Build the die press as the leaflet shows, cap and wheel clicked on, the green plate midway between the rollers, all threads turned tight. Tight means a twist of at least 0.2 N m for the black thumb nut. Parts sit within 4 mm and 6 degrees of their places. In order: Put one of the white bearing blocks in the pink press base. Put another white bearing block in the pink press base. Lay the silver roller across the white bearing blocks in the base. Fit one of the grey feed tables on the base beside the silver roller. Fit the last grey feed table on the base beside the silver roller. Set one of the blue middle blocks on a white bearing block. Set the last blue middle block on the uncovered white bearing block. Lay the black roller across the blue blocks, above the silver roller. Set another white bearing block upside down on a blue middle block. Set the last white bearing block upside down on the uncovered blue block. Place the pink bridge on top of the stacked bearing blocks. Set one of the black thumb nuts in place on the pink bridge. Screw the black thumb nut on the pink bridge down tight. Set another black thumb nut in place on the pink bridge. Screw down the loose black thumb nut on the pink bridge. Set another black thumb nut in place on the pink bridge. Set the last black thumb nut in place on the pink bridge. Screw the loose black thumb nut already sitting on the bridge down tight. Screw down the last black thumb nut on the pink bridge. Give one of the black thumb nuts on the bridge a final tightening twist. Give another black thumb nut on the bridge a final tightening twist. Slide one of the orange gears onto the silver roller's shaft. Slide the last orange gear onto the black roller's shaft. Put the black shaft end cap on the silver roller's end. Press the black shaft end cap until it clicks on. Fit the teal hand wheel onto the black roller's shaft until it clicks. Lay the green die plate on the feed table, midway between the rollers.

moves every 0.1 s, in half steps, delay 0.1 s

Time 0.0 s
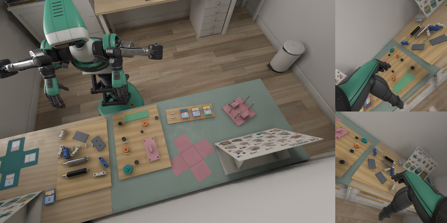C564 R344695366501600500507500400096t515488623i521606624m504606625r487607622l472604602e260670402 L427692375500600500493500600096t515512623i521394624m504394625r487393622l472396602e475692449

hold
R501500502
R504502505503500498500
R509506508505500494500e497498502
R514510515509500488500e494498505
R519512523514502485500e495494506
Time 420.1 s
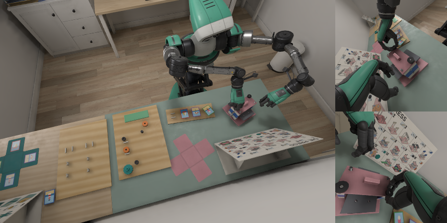C564 R600723365500600501506501400017t516531624i523563624m506563624r490542556l478542551e510663392 L643716366500600500594500534034t516478624i524429625m506428625r490459567l479461560e672679451

R502498499499610498500m500492497e597536513
R502496499499610498500t502521493e591568505
R499498498500606500500t502517495i499494499m500494498
R500498500501572502500t502506499i500498500m500497499e559530523
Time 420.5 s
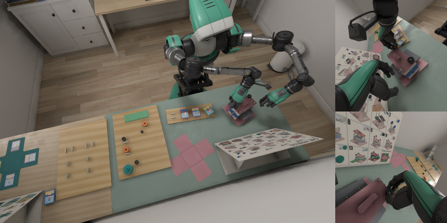C564 R600723365501600499432500427017t514531624i524562624m505563624r490543556l478542551e530670395 L643716365500600500594500534034t516478624i524429625m506428625r490459567l479461560e672679452

R498498501500532500500t501500500i500501500m500500499
R497498500502510499500t501499500i500501499m500501499
Rt501498499i500502499m500501499
Rt501499499i500502500m500502500
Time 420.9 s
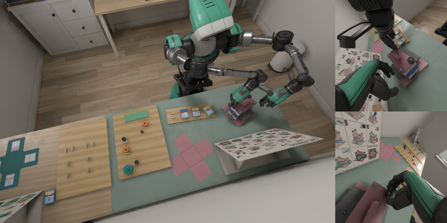C564 R600723365500600500416500445021t514528624i524563624m505564624r490543556l478542551e539674398 L643716366500600500594500534034t516478624i524429625m506428625r490459567l479461560e672679452

hold
hold
hold
R498500501500454500500e463496477
R500500500500408500500
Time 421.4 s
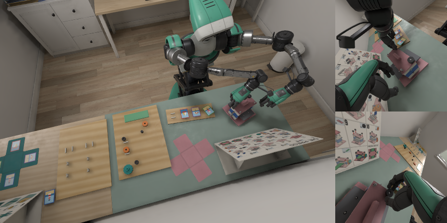C564 R600723365500600500416500445023t515527623i524565624m505566624r490543556l478542551e539674398 L643716365500600500594500534034t516478624i524429625m506428625r490459567l479461560e672679452

R497500500502390499500t500499500i500501500m500501500r500499502l500499502e402474465
R498498501503388500500t500498501m500501501r500500503l501498503
R497500502501388502500r500500503
R500500503502388499500i500501501m501501501r500500503l501499502
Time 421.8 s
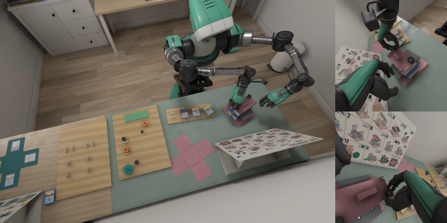C564 R600723365500600500476500403025t515526624i524566624m505566624r490542558l478541553e520670391 L643716365500600500594500534034t516478624i524429625m506428625r490459567l479461560e672679451

R500500500502388499500i500502501m501501500r500500503l501499502
R500500500502388499500r500501503l501499503e411534484
R498500501502390499500m500501500r500500502
R500500500502394499500r500500502l500500502
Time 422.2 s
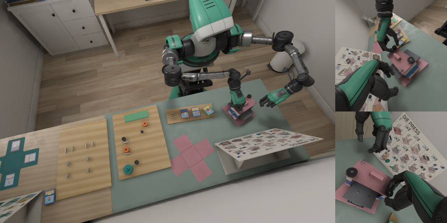C564 R600723365499600500547501412027t515525624i524567625m506567625r490542561l479539555e500676386 L643716365500600500594500534034t516478624i524429625m506428625r490459567l479461560e672679452

R500500497502396499500r500500502l500500502
R500500497503398498500r500500502
R500500497503398498500l500500502e523550491
R500500500502394499500r500499501
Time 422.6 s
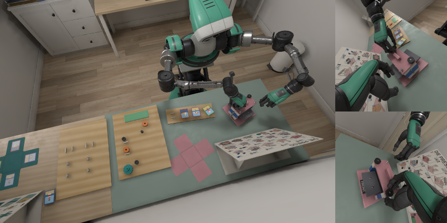C564 R599723365499600499598501481028t515525624i524568625m506568625r490542564l479539558e494687384 L643716365500600500594500534034t516478624i524429625m506428625r490459567l479461560e672679452

R500500500500392500500
R500500500500390500500t500501500i500499500r500498502e595508504
R500500500500390500500t500505500i500495500m500496500r500499501
R500498500500394500500
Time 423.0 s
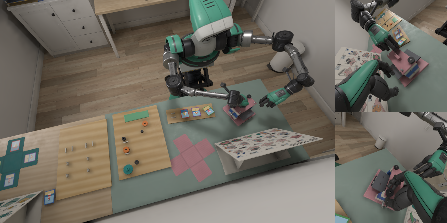C564 R599723365500600500588501548028t515525624i524568625m506568625r490541565l479539560e509693384 L643716365500600500594500534034t516478624i524429625m506428625r490459567l479461560e672679452

R500498503501418502500t500504500m500496500e608476535
R500498503500464503500t500507498i499496499m500498499l500500499
R500498500498518501500t501518494i498492497m500494497r500500497l501500498
R499500498498568501500t502525491i498489496m500491496l501500497
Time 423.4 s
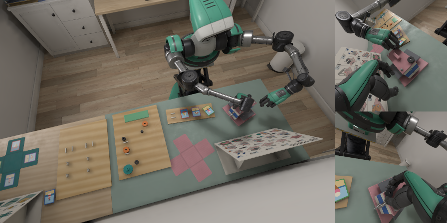C564 R599723365500600501540499592021t515528625i524563625m506564625r490540566l479539560e528690389 L643717365500600500594500534034t516478624i524429625m506428625r490459567l479461560e672679451

R498500501498598501500t502522492m500492497r500500497e379504470
R498500501499608498500t503521493i498488496r500500497l501501497
R501500502499610498500r500500497
R501500502500608500500t504520494i498489497l500500498e415460506
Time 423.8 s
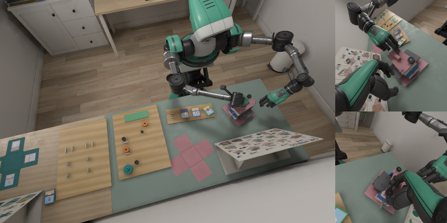C564 R599723365499600500580501559017t514531624i524563625m506563624r490540563l479539557e506691383 L643716365500600500594500534034t516478624i524429625m506428625r490459567l479461560e672679451

R500500500500604500500t503518494i499490497r500500497l500500498
R500500500499602498500t503517495i499491498m500494498l500500498
R500500500499602498500t503515495i499491497r500501497l500501498
R500500500500602500500t503514496i499492498m499495498l500501498e513432520
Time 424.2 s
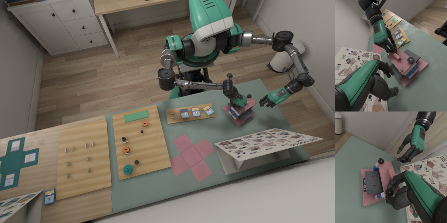C564 R599723365499600500597501476017t514530624i524563625m506563624r490540559l479540553e494680385 L643716366500600500594500534034t516478624i524429625m506428625r490459567l479461560e672679452

R500500500500602500500t503512497i499493498m499496499
R500500500500604500500r500501499l500501499e560446520
R500500497500608500500t503511497
R500500497498610501500l500501499e597462527
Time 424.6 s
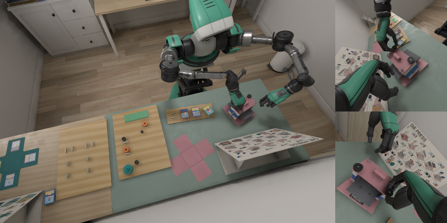C564 R600723365500600501554500416018t515530624i524563625m506563624r490541557l478541552e500668390 L643716366500600500594500534034t516478624i524429625m506428625r490459567l479461560e672679451

R500498497498612501500t502511497i498494498m500497499r499501499
R502498499498612501500t502511497m500498499
R502498499500612500500i499495498e601540512
R500496500500612500500e599568506
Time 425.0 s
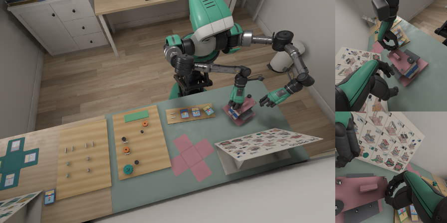C564 R600723365501600500476500403018t515529624i523562625m506562624r490542556l478542551e520663395 L643716366500600500594500534034t516478624i524429625m506428625r490459567l479461560e672679452

R500498500501606502500t502510498i500496499
R500498500501572502500t501504500i499498500m500499500e565528524
R498496501500532500500t501500500i499501500m500501500
R498498501502510499500t501498500i499501500
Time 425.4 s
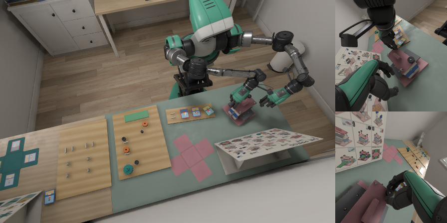C564 R600723365500600500421500439019t514529624i524563625m506563624r490542556l478542551e538674398 L643717365500600500594500534034t516478624i524429625m506428625r490459567l479461560e672679451

R498500501i500502500m500501500
Rt501498500i500503500m500502500
Rt501498500i500503500m500503500
hold
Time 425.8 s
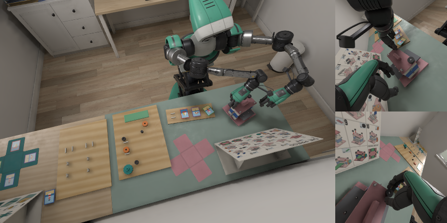C564 R600723365500600500416500445023t515526625i523565625m506565625r490542556l478542551e538674398 L643716365500600500594500534034t516478624i524429625m506428625r490459567l479461560e672679451

Ri500502500m500502500r500498503l500499501
Rr500498506l501498506
Rm501501501r500498506l500499504
R500500500500496500500r500500503l500499503
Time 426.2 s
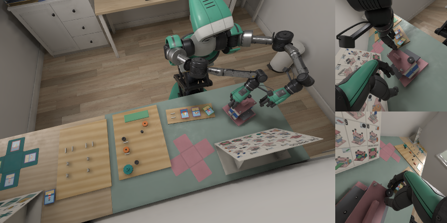C564 R600723365500600500416501445028t515525625i523568625m506567625r490541559l478540552e538674398 L643716365500600500594500534034t516478624i524429625m506428625r490459567l479461560e672679452

R500500500501458502500m500501500r500500502l501499503
R500500500500416500500r500500502e431486467
R497500500500394500500l501499503e405476466
R496500501500388500500r500500502
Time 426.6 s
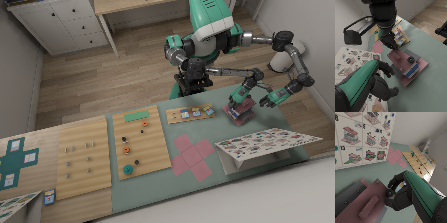C564 R600723365500600500437500422028t515525625i523568625m506568625r490540563l479539557e531672395 L643716366500600500594500534034t516478624i524429625m506428625r490459567l479461560e672679452

R497500502500388500500r500500502
R500500503502388499500l500501501
R500500500503388500500
R500500500502390499500
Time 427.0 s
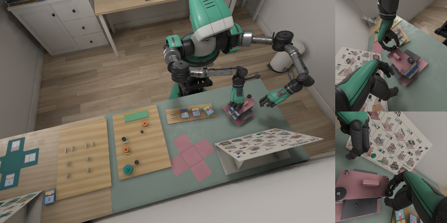C564 R600723365500600500505500400028t515525625i523568625m506568625r490540565l479538559e510671389 L643716366500600500594500534034t516478624i524429625m506428625r490459567l479461560e672679452

R498500501502390499500e426540488
R498500501502392499500
R500498497502396499500
R500500497502398499500
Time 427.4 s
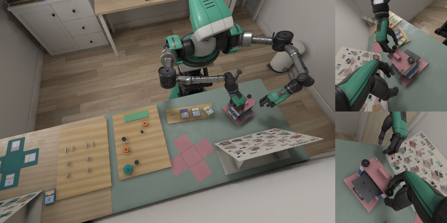C564 R599723365499600500577501436028t515525625i523568625m506568625r490540566l478539559e495680385 L643716365500600500594500534034t516478624i524429625m506428625r490459567l479461560e672679452

R500500497502398499500
R500500500502396499500
R500500500502392499500e574530495
R500500500500388500500e592506504
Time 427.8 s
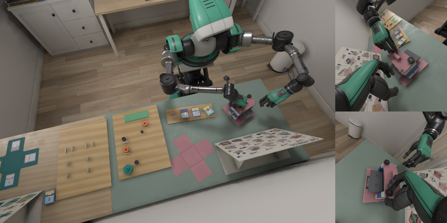C564 R599723365499600499599501517028t515525625i523568625m506568625r490540566l478539559e499692383 L643716365500600500594500534034t516478624i524429625m506428625r490459567l479461560e672679452

R501498502500390500500t500506500i501496500m501496501
R501498502500394500500
R498498501500414503500i500496500e609476536
R498498501t500506498m500498498
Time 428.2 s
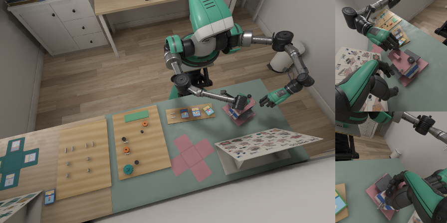C564 R599723365501600500556499583022t515529625i524565625m507565626r490540566l479539559e521692386 L643716365500600500594500534034t516478624i524429625m506428625r490459567l479461560e672679451

R500498500498512501500t501515495i499495498m499494497r500500497l500500498
R500500500498564501500t501519493i499493497m499492496l501500497
R498500501498596501500t500513496i499496498m500495498r500500497e383504470
R498498501500608500500t500513496i499495499m500494498r500500497l501501498
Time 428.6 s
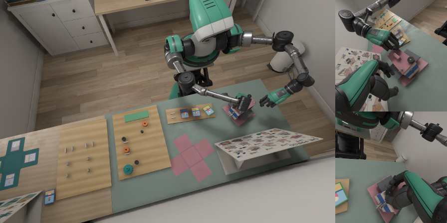C564 R599723365500600500551500586018t516530624i524563625m506564625r490540564l478539558e520691386 L643716365500600500594500534034t516478624i524429625m506428625r490459567l479461560e672679451

R501498502499610498500t501516495i499493498m500492497l501501498e395478493
R501498502499608498500t502520493i499491497m499490496r500500497l500500498
R500498500499604498500t502522492i499491497m499489496r500501497l500500498e438448511
R500500500500602497500t502521492m499490496l500500498
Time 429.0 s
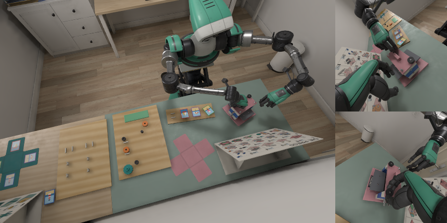C564 R599723365499600499599501515017t516531624i524562624m506564625r490540561l479540555e498687384 L643716366500600500594500534034t516478624i524429625m506428625r490459567l479461560e672679452

R500498500500602497500m500490496r500501497l500501498
R502498499500602500500t502521493l500501498e517432520
R502498499500600500500
R500498497500604500500t501519494m500491497r500501499l500501498e561442522
